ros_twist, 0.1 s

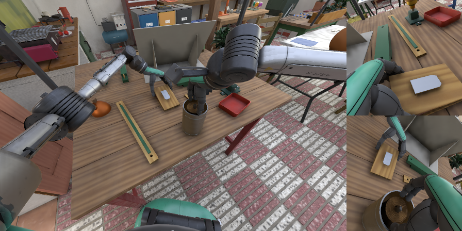R 451 -13 146, -1 -2 -100, 94 34 -1, 52, tips 16 12 125, 24 79 126, 6 79 126, -10 42 56, -22 42 51. L 640 155 33, -32 -24 -92, -60 80 0, 84, tips 15 3 124, 21 -96 125, 4 -97 125, -12 -97 122, -28 -99 105. Base. Head 9 40. Camera 159 13 425, 63 11 -77, 15 -99 -3

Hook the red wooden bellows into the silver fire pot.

right_twist: {linear: {x: 0.000, y: 0.000, z: 0.000}, angular: {x: 0.00, y: 0.00, z: 0.00}}
right_gripper: {position: 0.056}
right_thumb: {thumb_x: -0.001, thumb_y: 0.017, thumb_z: 0.000}
right_index: {index_x: 0.000, index_y: 0.000, index_z: 0.000}
right_middle: {middle_x: 0.000, middle_y: 0.000, middle_z: 0.000}
right_ring: {ring_x: 0.001, ring_y: 0.004, ring_z: 0.032}
right_little: {little_x: -0.004, little_y: -0.010, little_z: 0.030}
left_twist: {linear: {x: 0.000, y: 0.000, z: 0.000}, angular: {x: 0.00, y: 0.00, z: 0.00}}
left_gripper: {position: 0.079}
left_thumb: {thumb_x: 0.000, thumb_y: 0.019, thumb_z: -0.002}
left_index: {index_x: 0.000, index_y: -0.031, index_z: 0.000}
left_middle: {middle_x: 0.000, middle_y: 0.016, middle_z: 0.000}
left_ring: {ring_x: 0.000, ring_y: 0.016, ring_z: 0.000}
left_little: {little_x: 0.000, little_y: 0.000, little_z: 0.000}
cmd_vel: {linear: {x: 0.000, y: 0.000}, angular: {z: 0.00}}
head: {pan: 0.00, tilt: 0.00}
